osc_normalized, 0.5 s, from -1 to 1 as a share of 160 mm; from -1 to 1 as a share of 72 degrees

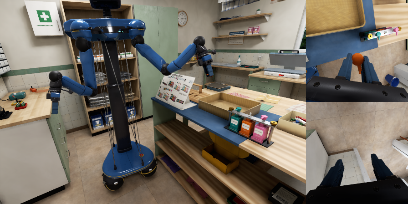R 326 -471 181, 22 -23 -95, 96 20 18, 69. L 628 520 340, 33 19 -93, 92 -27 28, 26. Base. Camera 1399 -224 555, -86 36 -36, 40 91 -5

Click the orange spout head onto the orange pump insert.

[0.000, 0.000, 0.000, 0.000, 0.000, 0.000, -0.46, 0.000, 0.000, 0.000, 0.000, 0.000, 0.000, 0.99, 0.525, 0.188, -0.006]
